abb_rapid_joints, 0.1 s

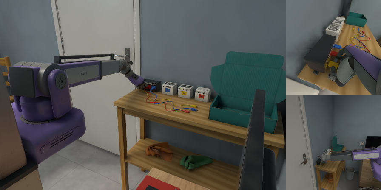R joints -14 81 231 -40 -69 128, 838 84 26, 49 9 -87, -1 -99 -11, 0, tips 16 34 104, 19 60 104, 7 33 70, -8 29 64, -17 31 57. Torso joints 622. Base. Camera -327 -650 531, 79 49 -38, 52 -85 -1
MoveAbsJ [-14.5,80.6,231.1,-40.2,-68.9,127.6], vmax, fine, tool0;
g_MoveTo 0.0;
Set_thumb [16.1,34.0,104.5];
Set_index [18.7,60.1,103.9];
Set_middle [7.2,32.7,69.9];
Set_ring [-8.2,29.0,64.2];
Set_little [-17.1,31.3,56.7];
Set_torso [622.0];
Set_base [0.0,0.0,0.0];

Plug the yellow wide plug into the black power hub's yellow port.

MoveAbsJ [-14.0,82.1,258.7,-36.5,-76.0,120.8], vmax, fine, tool0;
Set_thumb [21.0,56.3,89.1];
Set_index [23.7,38.8,87.4];
Set_middle [7.1,32.8,70.3];
Set_ring [-7.9,29.6,63.0];
Set_little [-16.0,31.4,57.5];
Set_base [0.1,0.0,0.0];
